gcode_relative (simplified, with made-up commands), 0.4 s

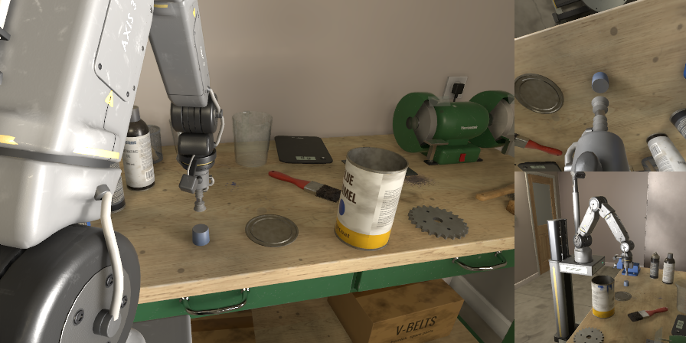R 452 -138 978, 0 0 -100, -1 100 0, 40. Base. Camera -134 -110 1357, 87 -21 -45, -22 -98 4

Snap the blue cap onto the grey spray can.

G91 G1 X-1.2 Y0.5 Z-36.1
